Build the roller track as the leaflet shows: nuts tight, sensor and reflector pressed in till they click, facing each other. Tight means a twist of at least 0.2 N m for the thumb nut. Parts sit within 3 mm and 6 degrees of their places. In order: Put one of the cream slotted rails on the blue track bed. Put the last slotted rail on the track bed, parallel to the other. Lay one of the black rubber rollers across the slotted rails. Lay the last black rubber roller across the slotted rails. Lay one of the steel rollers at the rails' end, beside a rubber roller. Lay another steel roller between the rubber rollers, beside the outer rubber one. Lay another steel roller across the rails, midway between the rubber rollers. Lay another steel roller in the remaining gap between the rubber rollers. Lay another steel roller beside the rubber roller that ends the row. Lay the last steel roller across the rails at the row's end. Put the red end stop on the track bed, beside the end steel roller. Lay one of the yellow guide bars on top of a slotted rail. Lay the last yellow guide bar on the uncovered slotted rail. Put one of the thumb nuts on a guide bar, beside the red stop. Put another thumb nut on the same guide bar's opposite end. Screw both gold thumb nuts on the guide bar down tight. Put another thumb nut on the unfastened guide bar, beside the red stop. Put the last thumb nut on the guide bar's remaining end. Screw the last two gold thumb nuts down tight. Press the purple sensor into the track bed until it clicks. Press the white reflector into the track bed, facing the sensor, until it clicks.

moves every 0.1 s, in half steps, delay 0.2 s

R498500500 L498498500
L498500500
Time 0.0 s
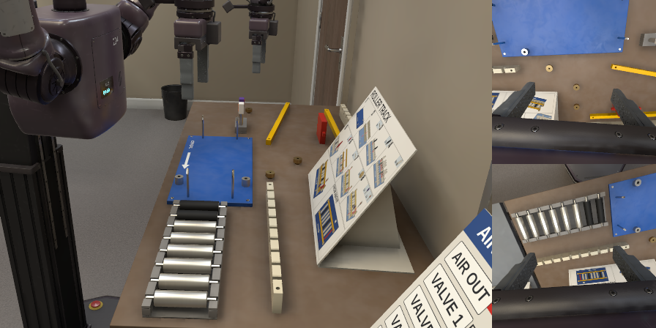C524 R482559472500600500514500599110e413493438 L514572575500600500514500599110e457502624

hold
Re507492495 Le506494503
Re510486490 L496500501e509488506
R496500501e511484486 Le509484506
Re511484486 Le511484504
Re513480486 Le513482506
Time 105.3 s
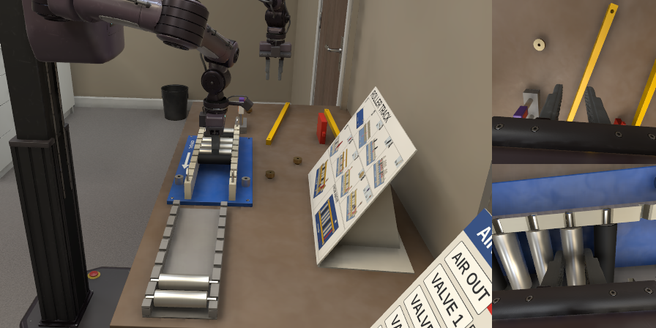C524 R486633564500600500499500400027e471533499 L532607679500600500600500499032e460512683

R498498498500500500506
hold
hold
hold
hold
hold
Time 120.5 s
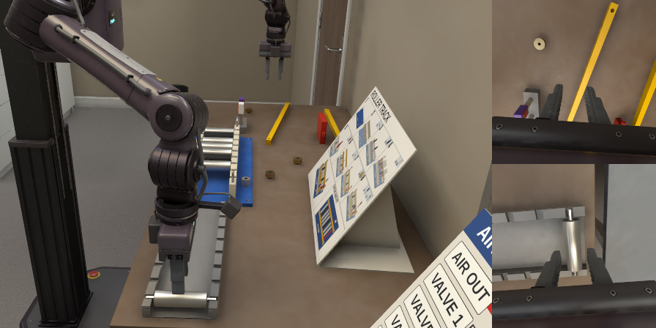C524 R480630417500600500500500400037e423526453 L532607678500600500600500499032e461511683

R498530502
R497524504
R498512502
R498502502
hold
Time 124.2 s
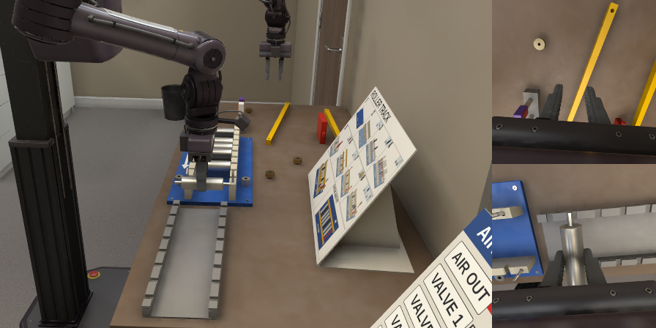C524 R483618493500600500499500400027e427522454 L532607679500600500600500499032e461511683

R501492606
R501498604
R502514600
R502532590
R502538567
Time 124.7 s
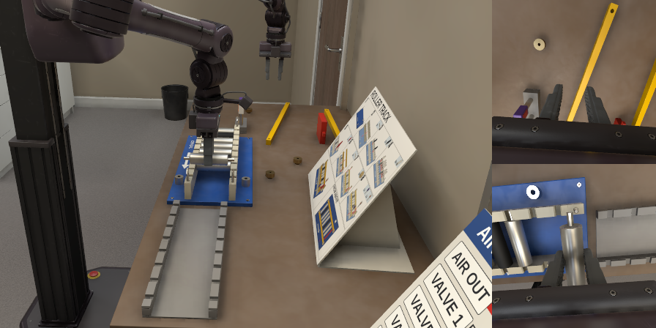C524 R485618522500600500499500400027e447522465 L532607679500600500600500499032e461511683

R500534543
R497520518
R497504504
hold
hold
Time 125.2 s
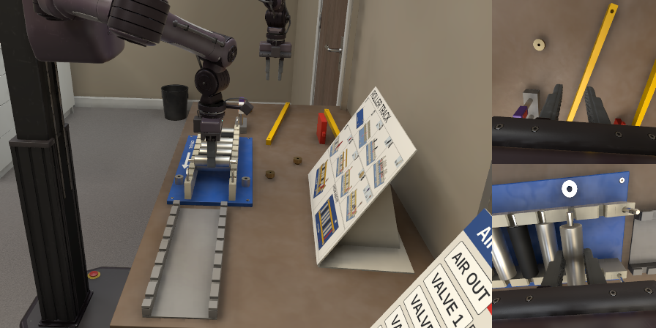C524 R485625533500600500499500400027e455526472 L532607679500600500600500499032e460511683

hold
hold
R498500498
R499500496
hold
hold
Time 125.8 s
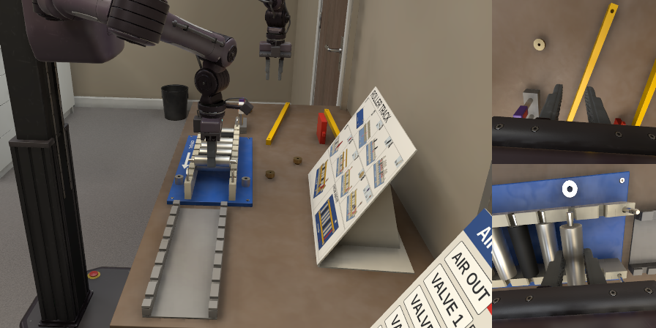C524 R486625533500600500499500400027e455526472 L532607679500600500600500499032e461511683

hold
R498502500e507496507
R498508498
R498508498
R498508500500500500500
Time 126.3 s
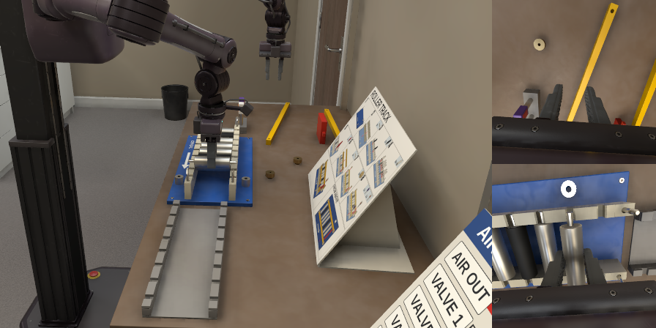C524 R486627533500600500499500400027e456526473 L532607679500600500600500499032e461512683

R498514500
R498522498
R498524498
R498520500
R498510500
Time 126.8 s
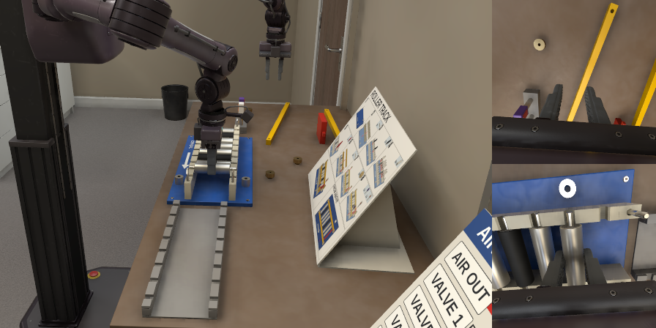C524 R486632533499600500499500400027e456529474 L532607679500600500600500499032e460511683

R496502499
hold
hold
R498498500500500500510
R498498498500500500506
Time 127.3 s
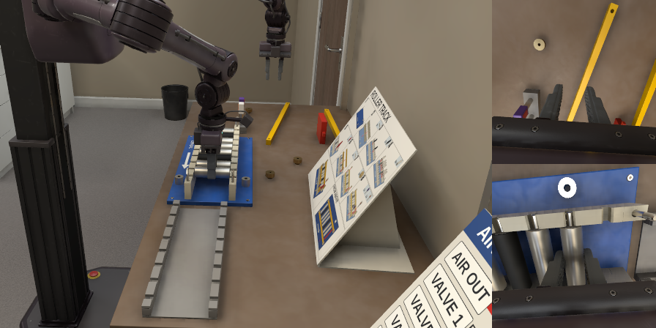C524 R486633533500600500499500400027e457529474 L532607679500600500600500499032e460511683

hold
hold
hold
R498500500
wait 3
R498474500 L496498499500500500506
R497450495
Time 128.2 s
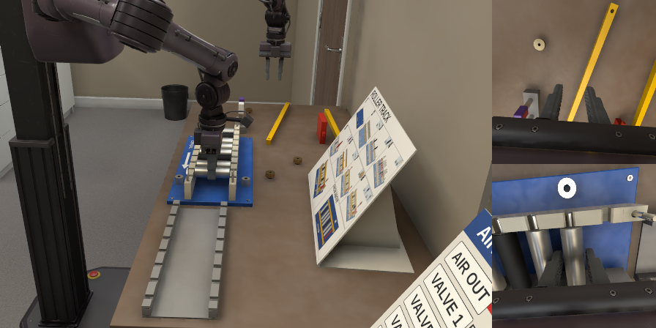C524 R486633533500600500499500400033e457529474 L532607679500600500600500499032e461511683

R500434478
R504430456
R507444430
R510462410e449478458
R510474402e446484462
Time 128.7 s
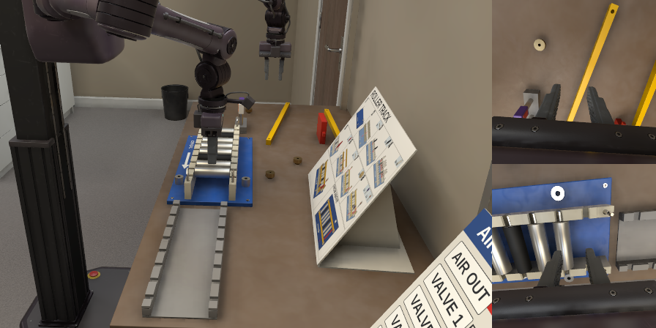C524 R487618524500600500499500400033e449522466 L531607679500600499600500499038e460511683

R509478404e447492466 L498498498
R511476404e450494471
R511474404
R509476406
R510478410
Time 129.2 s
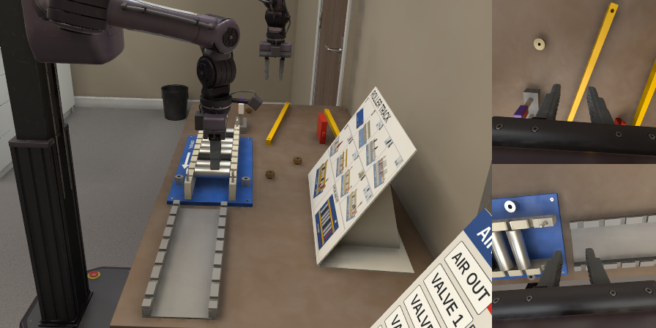C524 R490611497500600500499500400033e433519456 L532607679500600500600500499038e461511683

R507482428
R505486450
R502492476
R499496494
hold
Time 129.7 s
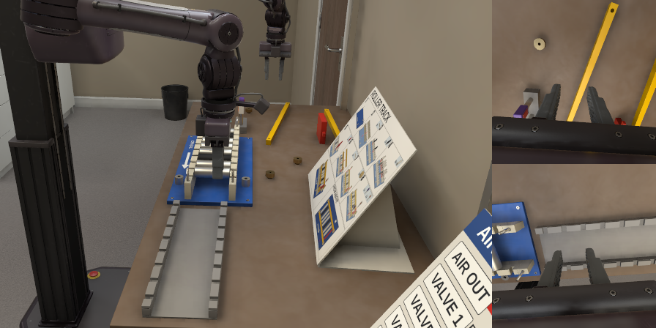C524 R492607480500600500499500400033e426520454 L532607678500600500600500499038e461512683

hold
hold
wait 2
R495500503
hold
R498498502
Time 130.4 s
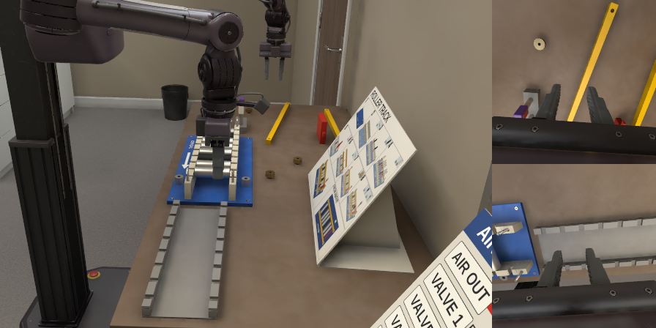C524 R492607480500600500499500400033e426520454 L532607679500600500600500499038e461512683

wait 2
B502498500
B510494500
B520488500
R505504497500500500500 B529483501
B535478501
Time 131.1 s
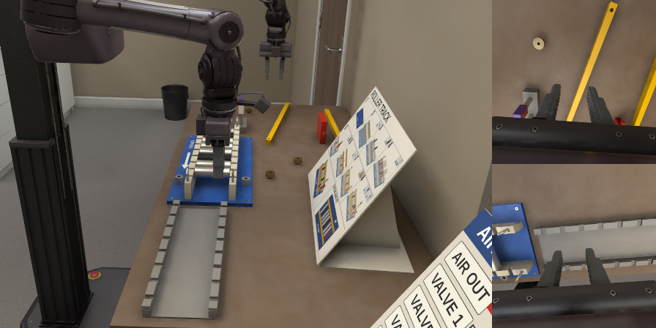C524 R494606479500600500499500400033e431520451 L533606678500600499600500499038e465512680

B539476500
R494498497 B540476500
B537478501
B531481501
B523486501
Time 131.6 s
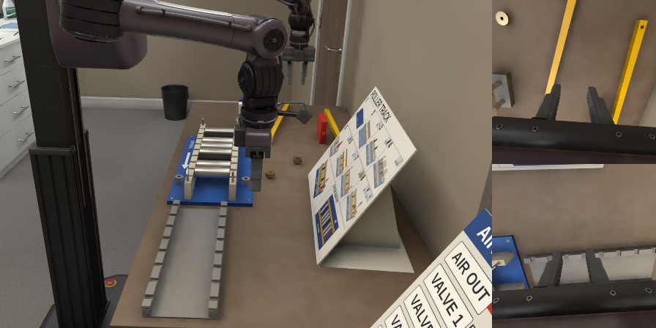C524 R516607466500600500499500400033e451520438 L555607664500600500600500499038e485512668

B514492500
hold
hold
hold
hold
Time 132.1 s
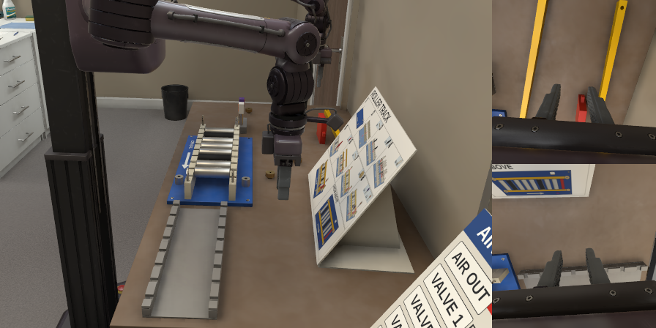C524 R524607461500600500499500400033e457520434 L563607659500600500600500499038e491511664

hold
hold
hold
hold
hold
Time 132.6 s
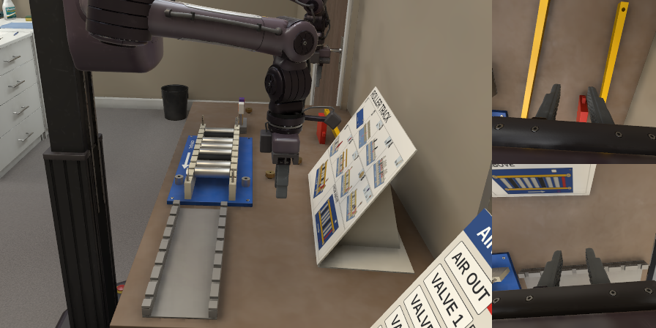C524 R524607461500600500499500400033e458520434 L563607659500600500600500499038e492512664

L502506476
L509518449
L516526424
L519530410
R498500500 L520532404
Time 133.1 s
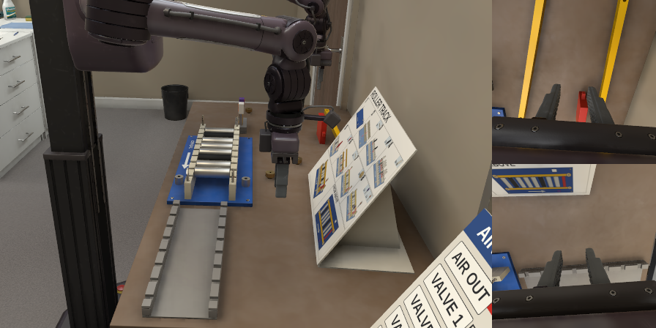C524 R524606461500600500499500400033e458520434 L564609652500600500600500499038e495514659

L517530408
L513524427500500498500
L507518448
L503508474
hold
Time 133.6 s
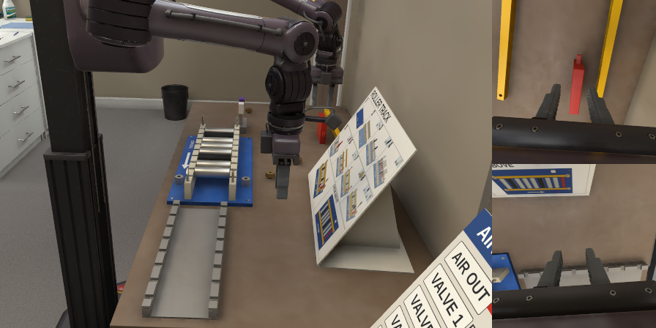C524 R524607461500600500499500400033e458520434 L570618629500600500600500499038e503520647

L497498504
hold
hold
hold
L497498504
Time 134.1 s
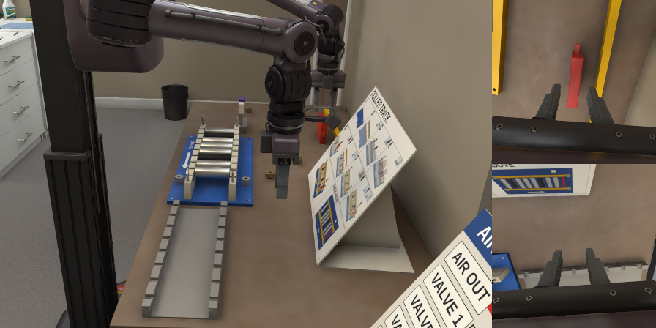C524 R524607461500600500499500400033e458520434 L570618626500600500600500499038e503520646

L497498506
hold
hold
hold
L498514500
L498530500
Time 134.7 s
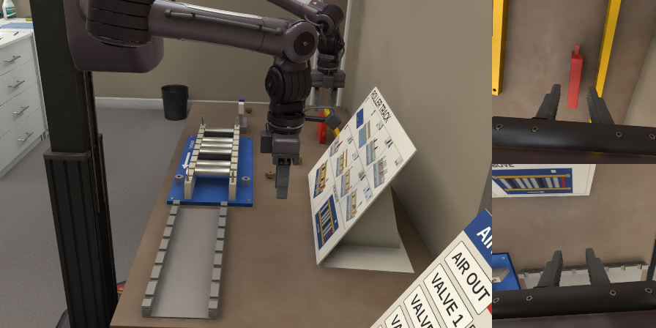C524 R524607461500600500499500400033e458520434 L570618627500600500600500499038e503520646

L496538501500502500500
L496536501
L496532499
L496528501
L498516502
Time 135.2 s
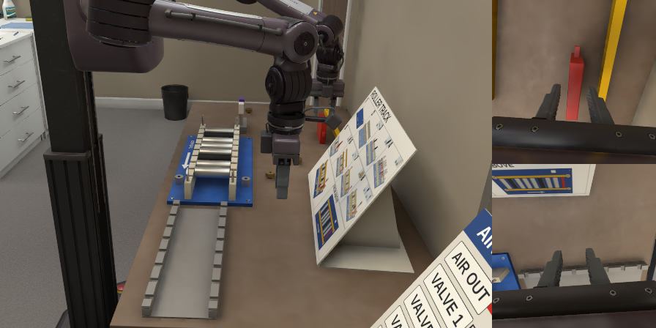C524 R524607461500600500499500400033e458520434 L570628627500600500600500498038e504525644

hold
hold
L496498501500500500462
hold
hold
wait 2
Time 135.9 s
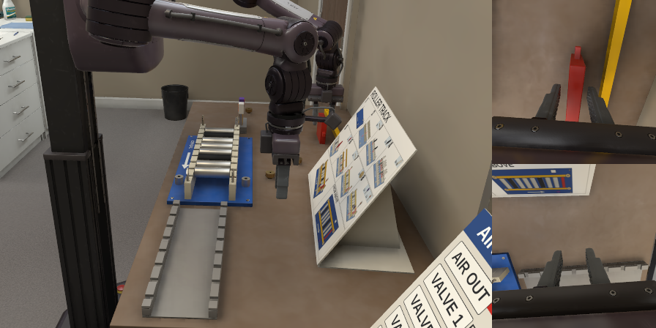C524 R524607461500600500499500400033e458520434 L570630627500600500600500498037e504527643

hold
hold
hold
L497470504e503480496
L497442504
L496432501
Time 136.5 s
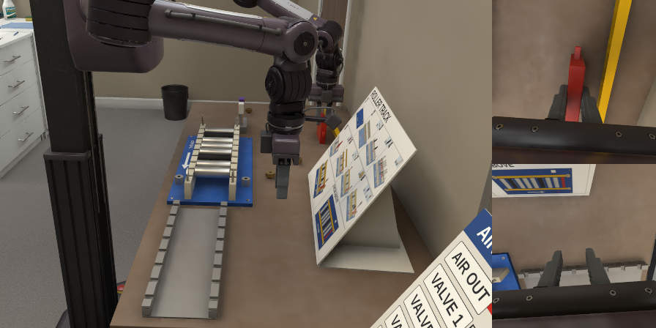C524 R524607461500600500499500400033e458520434 L570629627500600500600500498018e504525644

L494442501
L496464501
L498488502
hold
L498498502
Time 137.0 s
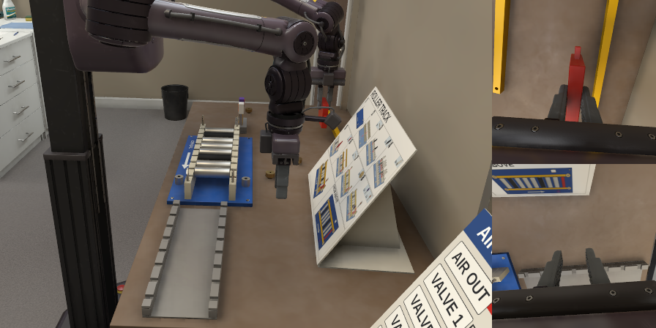C524 R524607461500600500499500400033e458520434 L570616627500600500600500498018e503518646

B499499500
B492495500
B480487499
B468479499
B463476499
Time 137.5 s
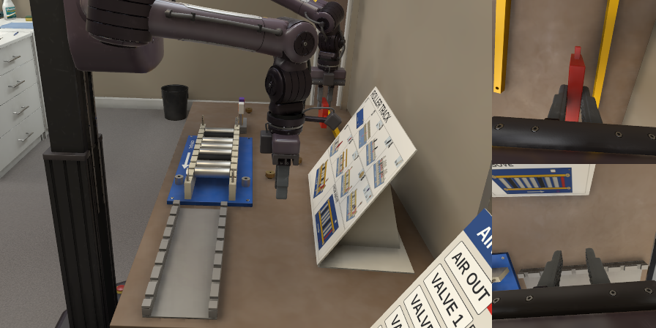C524 R523607460499600499499499400033e453520432 L569617626500600500600500498018e499518644

B465478499
B475484499
hold
hold
hold
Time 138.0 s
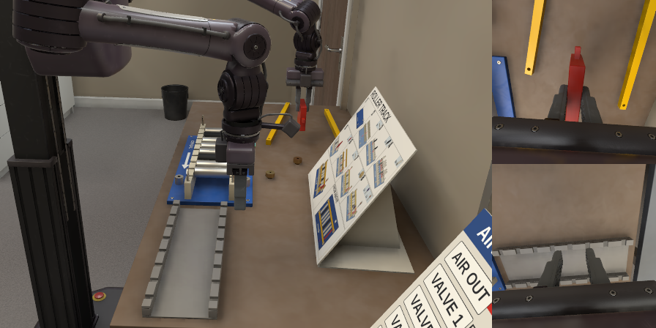C524 R502606447501600500499500400033e439520422 L549614612501600501600499498018e484518633

hold
hold
hold
hold
hold
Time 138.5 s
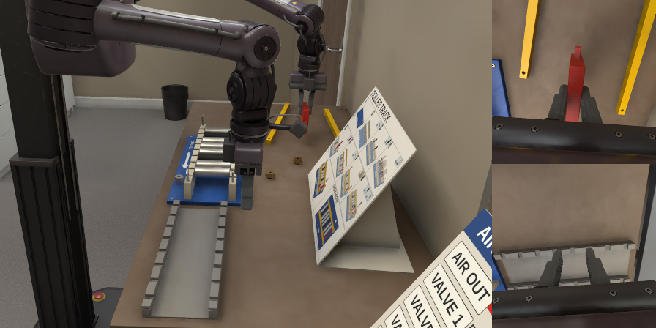C524 R506607449500600500499500400033e438520422 L553616615500600500600500498018e485518635

hold
hold
L483496483500510500500
L464490461500520500500
L452490442500528498500
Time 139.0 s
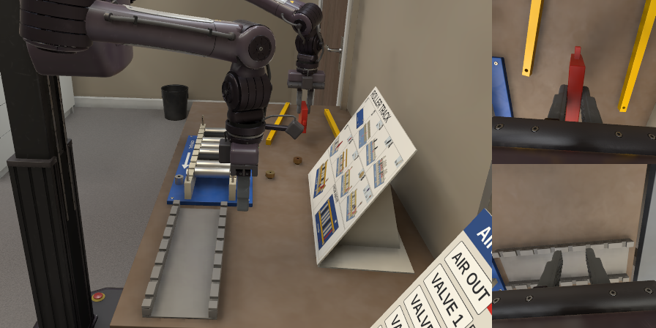C524 R506607449500600500499500400033e439520422 L552616614500600500600500497018e485518635

L446492429500534500500
L445494425500536502500
L445494425498536502500
L444494427498536500500
L442492426500538500500e509484473
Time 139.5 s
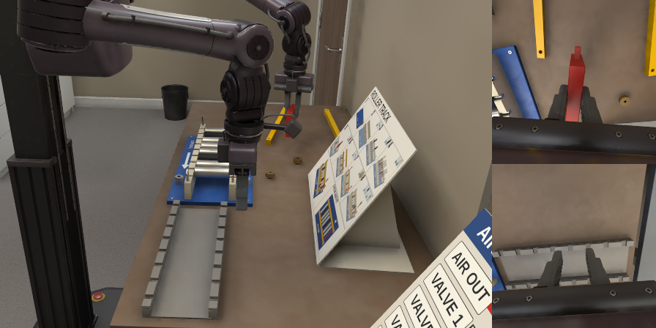C524 R505607449500600500499500400033e439520422 L539615596500600500595500468018e484514636

L442492426500538500500
L442492426500536500500
L443492424500536502500
L444492427500536502500
L446494429498536500500
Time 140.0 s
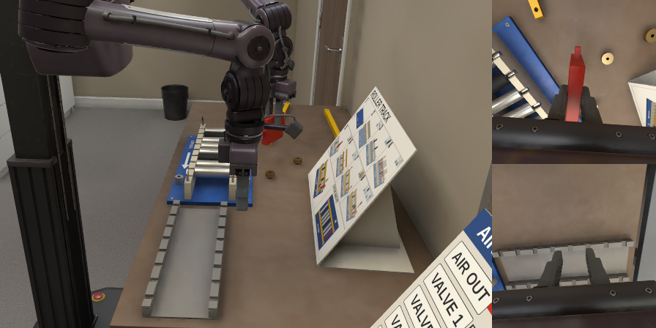C524 R505607449500600500499500400033e439520422 L524613575500600500577500437018e486511629

L444494427498538500500
L442492426500538500500e510490443
L442492426500536500500e509492439
L444494427500536500500e507496438
L444498427498536500500e504498432
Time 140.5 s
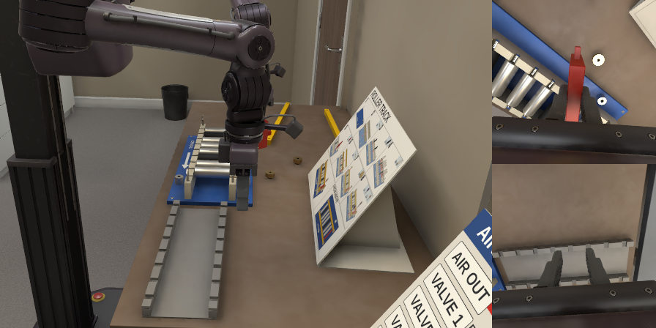C524 R505607449500600500499500400033e439520422 L509612554500600500550500413018e489509616

L444498427498536500500
L444498427500536500500
L444498427500536500500
L446500429498536500500
L459508448498528500500
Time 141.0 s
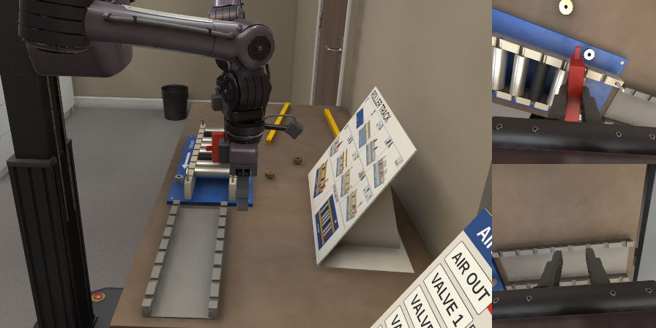C524 R505607449500600500499500400033e439520422 L494611533500600500517500401018e488508597

L473516469500516500500
L488512488500508500500
L496502499
hold
hold
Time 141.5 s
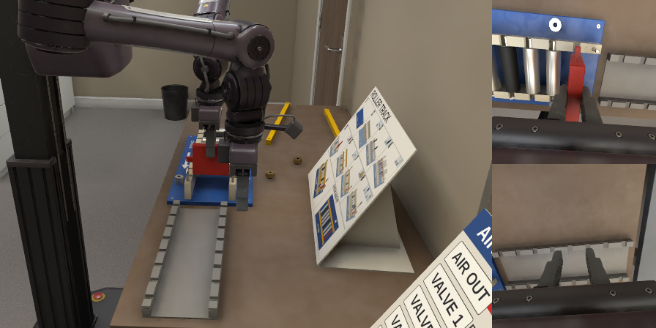C524 R505607449500600500499500400033e439520422 L486614522500600500498500400018e487510588

L498502502
L498506502
L500508502
L499508504
L497508504
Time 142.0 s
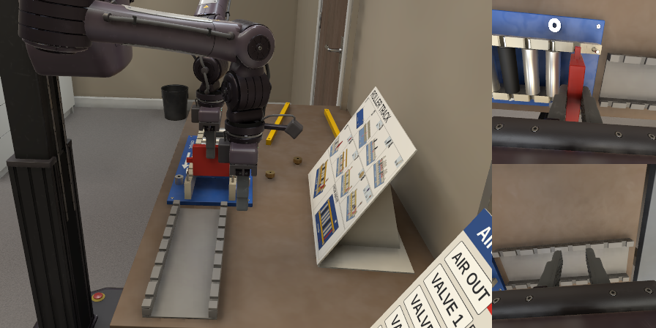C524 R505607449500600500499500400033e439520422 L486615522500600500499500400018e487511588

L496510501
hold
L498500502
hold
hold
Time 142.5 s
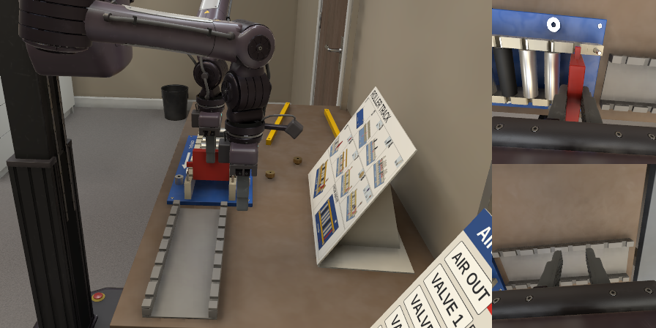C524 R505607449500600500499500400033e439520422 L486618522500600500499500400018e487512587

L499510504
L498522502
L498528502
L498526502
L498524502
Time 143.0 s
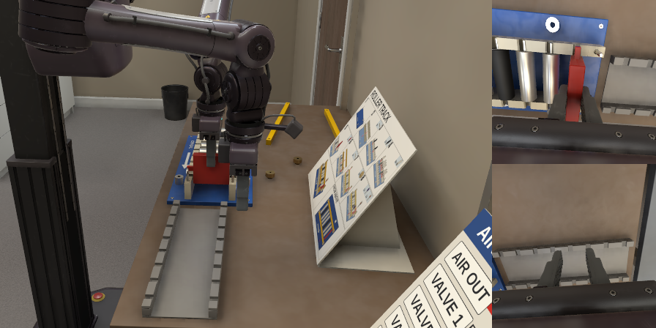C524 R505607449500600500499500400033e439520422 L486622522500600500499500400018e488515586

L497522504
L497512504
hold
hold
L498500502500500500510
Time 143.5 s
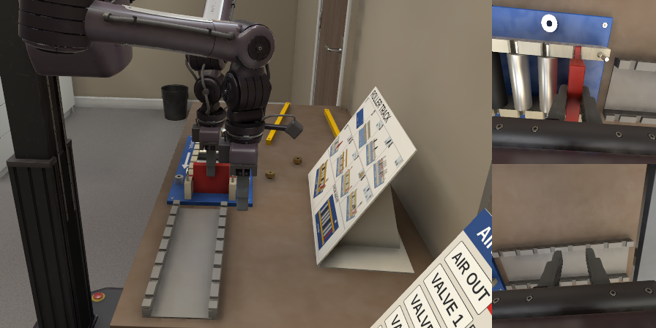C524 R505607449500600500499500400033e439520422 L486627522500600500499500400018e488518585

hold
hold
R498498502
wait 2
L497470504
L501442508500498500505e499460514
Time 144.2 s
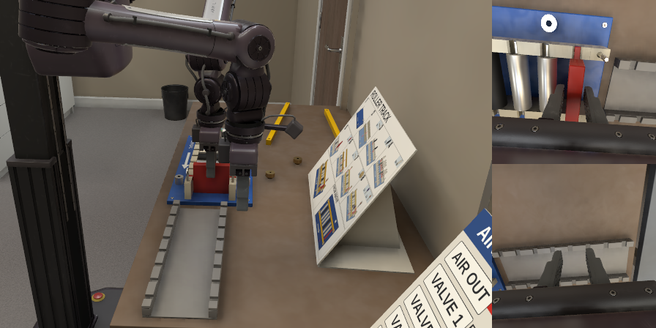C524 R505607449500600500499500400033e439520422 L486627522500600500499500400028e488518585

L510438534500490500500
L520452567500482500500
L530476591500476500500
L536500602500472500500
L536512604500472502500
